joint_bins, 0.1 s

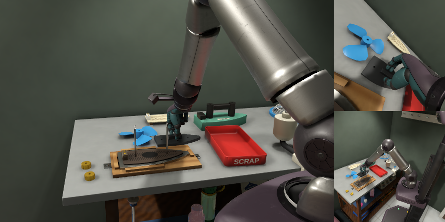R joints -10 45 -25 98 46 6 -29, 624 -98 25, -2 -7 -100, 95 -32 1, 24, tips 15 27 124, 23 67 125, 6 67 125, -10 40 59, -22 40 54. Torso joints 625. Base. Camera -133 435 426, 79 -52 -32, -54 -84 1

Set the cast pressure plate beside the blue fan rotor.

127 128 127 128 128 129 128 80 128 128 128 128 128 128 128 128 128 128 128 128 128 128 128 128 128 128 128
